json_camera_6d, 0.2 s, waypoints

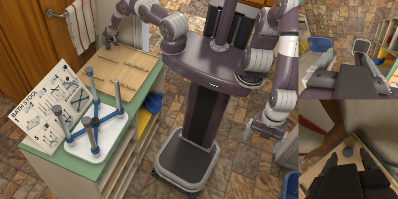R -277 -405 1819, -29 22 93, 82 -44 36, 72. L 395 151 948, 1 68 74, -86 -37 36, 94. Base. Camera 2051, 1 -63 -78
{"right": {"position": [-0.277, -0.405, 1.819], "rotation": [-0.485, -0.873, 0.051, 0.824, -0.436, 0.362], "gripper": 0.072}, "left": {"position": [0.395, 0.151, 0.948], "rotation": [-0.518, 0.634, -0.574, -0.855, -0.373, 0.360], "gripper": 0.094}, "base": [0.000, 0.000, 0.000]}

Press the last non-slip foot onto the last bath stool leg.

{"right": {"position": [-0.278, -0.404, 1.819], "rotation": [-0.485, -0.873, 0.051, 0.823, -0.437, 0.362], "gripper": 0.072}, "left": {"position": [0.395, 0.151, 0.948], "rotation": [-0.518, 0.635, -0.573, -0.855, -0.373, 0.359], "gripper": 0.094}, "base": [0.000, 0.000, 0.000]}
